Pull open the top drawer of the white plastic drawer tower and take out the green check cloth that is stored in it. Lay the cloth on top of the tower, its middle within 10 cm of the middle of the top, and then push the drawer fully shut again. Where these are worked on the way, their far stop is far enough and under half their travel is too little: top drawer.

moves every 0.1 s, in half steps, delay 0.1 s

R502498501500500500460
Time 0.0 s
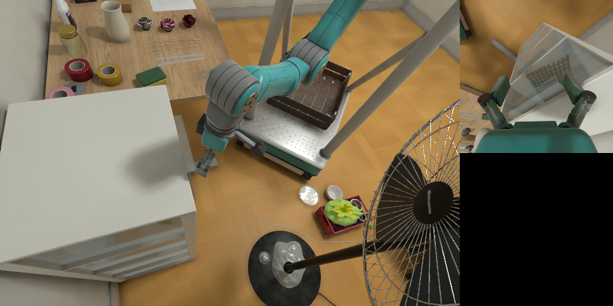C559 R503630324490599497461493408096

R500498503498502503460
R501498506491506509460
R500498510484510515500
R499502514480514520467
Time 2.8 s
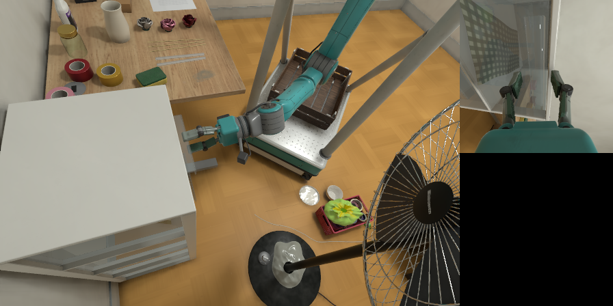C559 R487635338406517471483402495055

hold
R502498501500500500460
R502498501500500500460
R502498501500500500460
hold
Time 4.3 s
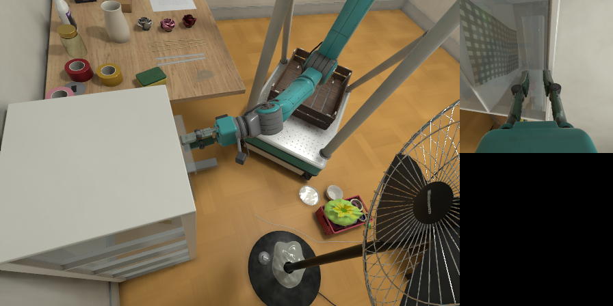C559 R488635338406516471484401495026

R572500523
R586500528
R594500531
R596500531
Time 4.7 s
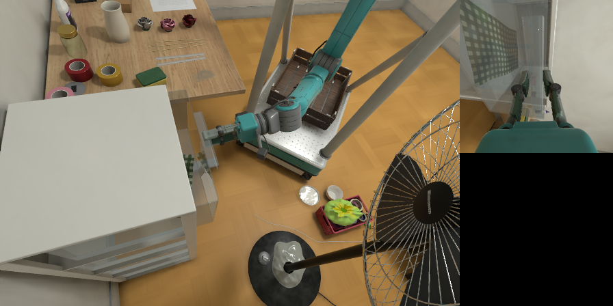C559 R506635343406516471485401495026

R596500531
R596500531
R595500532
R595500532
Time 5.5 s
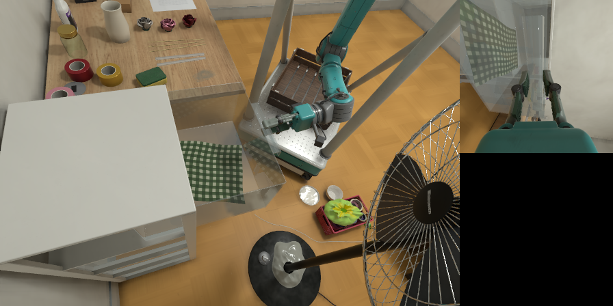C559 R548635356405515471485401496025

R567500524
R544500517
R523500509
R508500506
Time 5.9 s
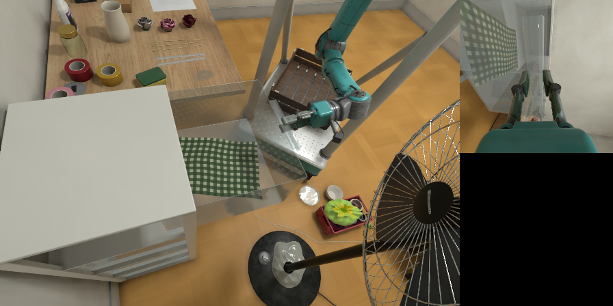C559 R559635360405515471485401496025

hold
hold
R502500504501500496534
hold
hold
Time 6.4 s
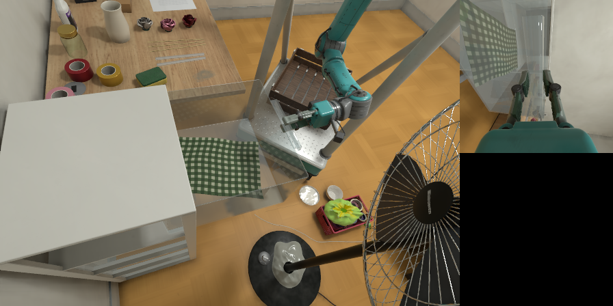C559 R559635360406516471485401495028

hold
hold
hold
R512496504
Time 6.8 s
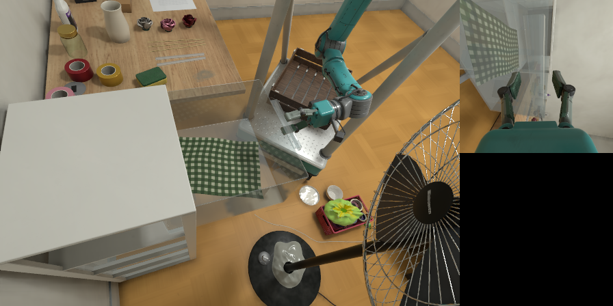C559 R559635360406517471483401495060

R532494511500500497500
R539478508500504490500
R525454496501510478500
R509438484502512470500
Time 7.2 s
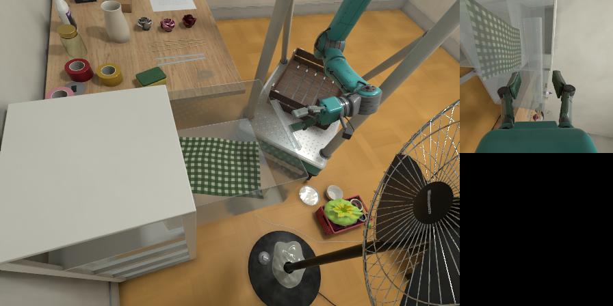C559 R565630361407525474475403496060

R497434480502512467500
R480440476502514467500
R465450470502516467500
R449464465502516467500
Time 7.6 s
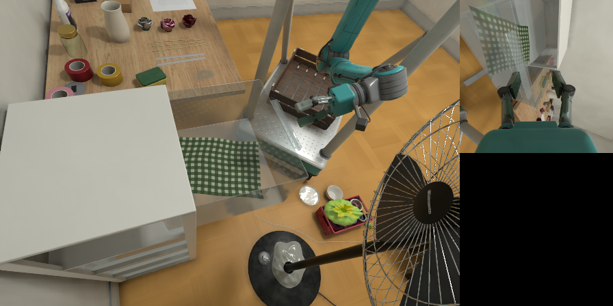C559 R561618355414549484451413498060

R438480463502516467500
R432500461501516468500
R429516458501516468500
R427532457499516467500
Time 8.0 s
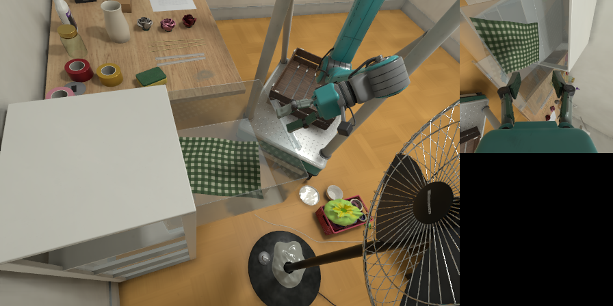C559 R546618345428569495431428504060

R429546458499516467500
R429556461502516467500
R434562462502514467500
R439564465501514468500
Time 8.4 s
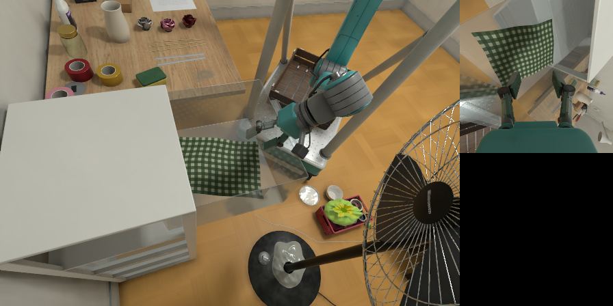C559 R530630336448585504416447513060

R442564468501516468500
R447562471501516468500
R452562475501514468500
R454564479501514468500
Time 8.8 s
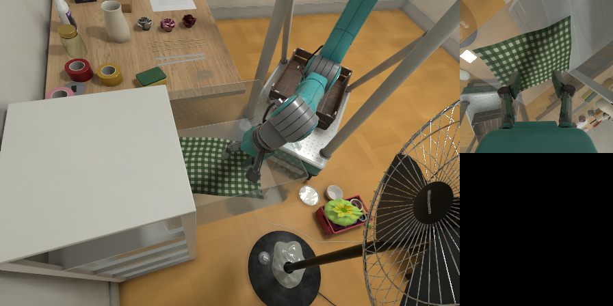C559 R518645329471595511408469523060

R457568484501516468500
R463572490501516468500
R466574495500514470500
R476566500499512474500
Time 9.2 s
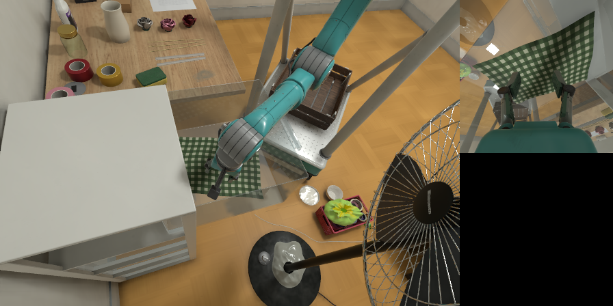C559 R508661326496599515406491534060

R483550503499508482500
R493530503497506490500
R499512502
hold
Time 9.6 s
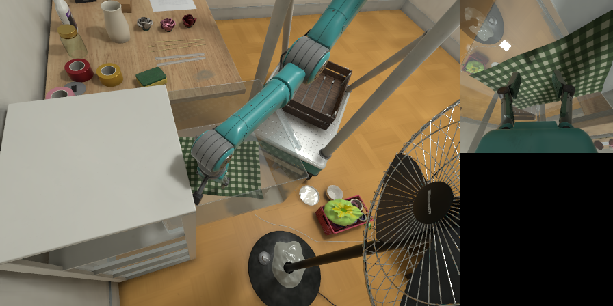C559 R506668327506599514408500539060

hold
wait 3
R502496501
hold
R502496501
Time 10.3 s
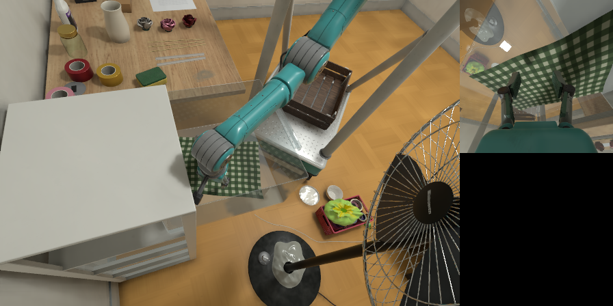C559 R506668327506599514408500539060

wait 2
R500514503
R500528503
R502532501
R500528500
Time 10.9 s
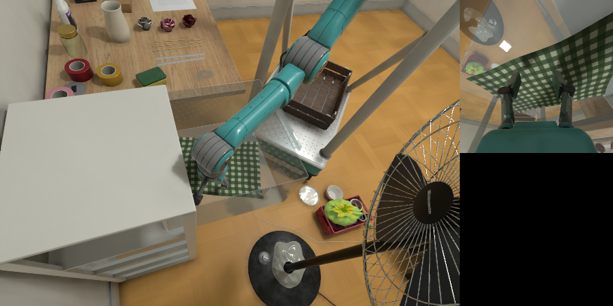C559 R506673327506599514408500539060

R500524500
R500518503
R502508501
R502504501500500500490
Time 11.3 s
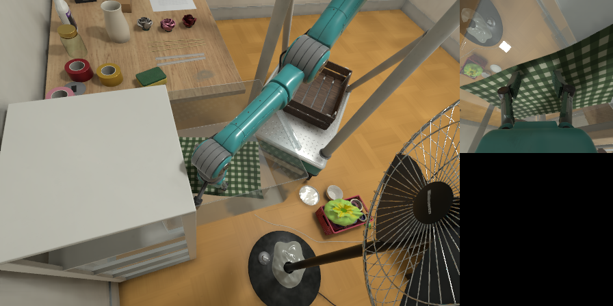C559 R506677326506599514408500539060

R500504503500500500490
R502504504500500500490
hold
R505506504500500500490
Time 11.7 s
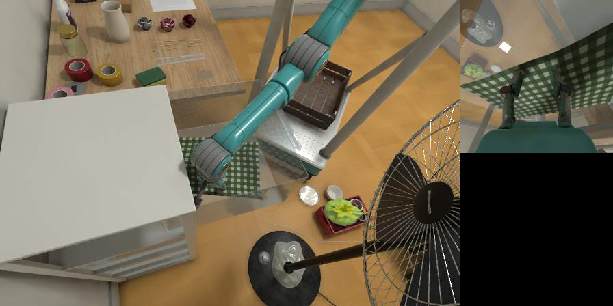C559 R506677326506599514408500539051

R505504504501502498490
R504504505503502500490
hold
R502506504500500500490
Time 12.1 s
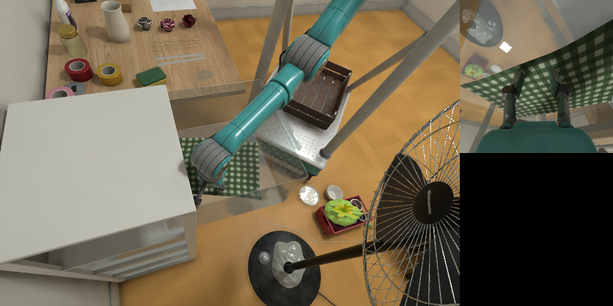C559 R506677326506599514408500539044

R502506504500500500490
R504506505500500500490
R504508505500500500490
R504508505503500500490
